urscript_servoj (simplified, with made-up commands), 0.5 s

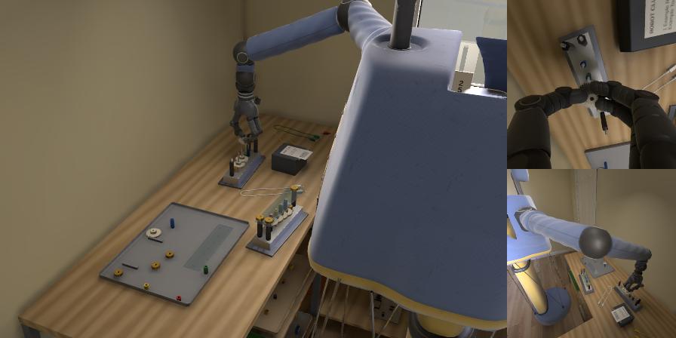R joints 96 70 -122 80 -65 6 -57, 688 -745 139, -1 1 -100, -93 36 1, 5, tips 0 -17 158, 15 5 158, -15 17 161. Torso joints 848. Base. Camera -69 1045 1127, 32 -80 -50, -93 -38 1
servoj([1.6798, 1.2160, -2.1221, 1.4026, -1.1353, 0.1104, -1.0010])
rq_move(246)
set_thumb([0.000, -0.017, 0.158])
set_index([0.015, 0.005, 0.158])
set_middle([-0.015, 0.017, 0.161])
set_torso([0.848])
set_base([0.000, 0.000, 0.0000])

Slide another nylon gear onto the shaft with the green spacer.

servoj([1.6481, 1.2057, -2.1216, 1.3640, -1.1044, 0.1101, -1.0204])
rq_move(255)
set_thumb([0.000, -0.014, 0.156])
set_middle([-0.015, 0.011, 0.158])
set_base([0.000, 0.000, 0.0002])
